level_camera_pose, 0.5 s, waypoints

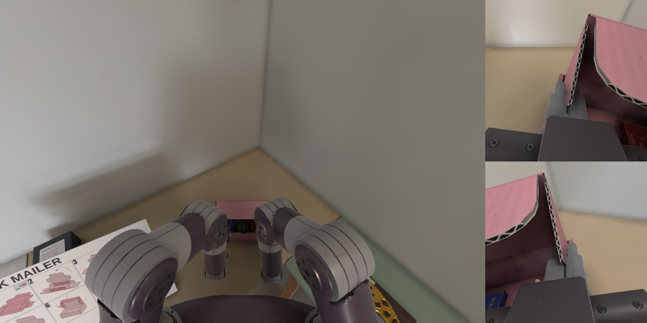R 110 717 441, 8 9 99, 100 5 -8, 6. L -100 716 440, -6 19 98, 100 -5 7, 6. Base. Camera 825, 0 69 72, 100 0 0
R527679360508509599600505492006 L475679360494519598600495507006 B500500500

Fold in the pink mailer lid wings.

R527679361508509599599505491060 L475679360493519598600495508000
